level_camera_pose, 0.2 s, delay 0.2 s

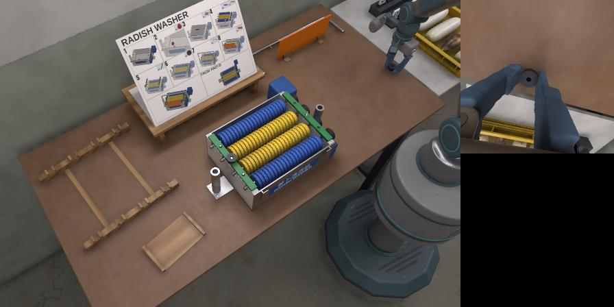R 629 1147 1103, 0 100 0, -60 0 80, 29. Base. Camera 1172, 0 86 52, 100 0 0
R657787526500600500440500580029 B500500500

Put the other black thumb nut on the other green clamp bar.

R651781520502600500415502552027
